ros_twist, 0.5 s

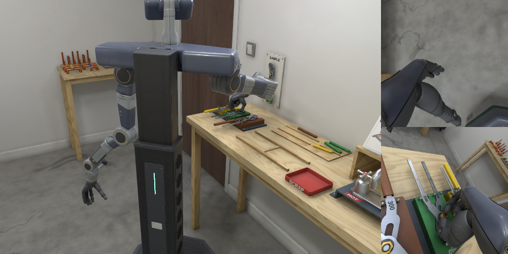R 621 -183 896, 2 0 -100, 11 99 0, 3, tips 17 34 106, 18 58 108, 6 45 63, -10 43 56, -22 42 51. L 108 468 495, -9 -47 -88, -15 -87 48, 96, tips 15 12 123, 21 -106 124, 4 -106 125, -13 -107 122, -28 -104 102. Base. Camera -1187 -453 1612, 87 26 -41, 29 -96 0

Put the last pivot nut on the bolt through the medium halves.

right_twist: {linear: {x: -0.003, y: -0.003, z: 0.000}, angular: {x: -0.02, y: 0.00, z: -1.45}}
right_gripper: {position: 0.000}
right_thumb: {thumb_x: 0.000, thumb_y: 0.000, thumb_z: 0.000}
right_index: {index_x: 0.000, index_y: 0.000, index_z: 0.000}
right_middle: {middle_x: 0.000, middle_y: 0.000, middle_z: 0.000}
right_ring: {ring_x: 0.000, ring_y: 0.000, ring_z: 0.000}
right_little: {little_x: 0.000, little_y: 0.000, little_z: 0.000}
left_twist: {linear: {x: 0.000, y: 0.000, z: 0.000}, angular: {x: 0.00, y: 0.00, z: 0.00}}
left_gripper: {position: 0.096}
left_thumb: {thumb_x: 0.000, thumb_y: 0.000, thumb_z: 0.000}
left_index: {index_x: 0.000, index_y: 0.000, index_z: 0.000}
left_middle: {middle_x: 0.000, middle_y: 0.000, middle_z: 0.000}
left_ring: {ring_x: 0.000, ring_y: 0.000, ring_z: 0.000}
left_little: {little_x: 0.000, little_y: 0.000, little_z: 0.000}
cmd_vel: {linear: {x: 0.000, y: 0.000}, angular: {z: 0.000}}
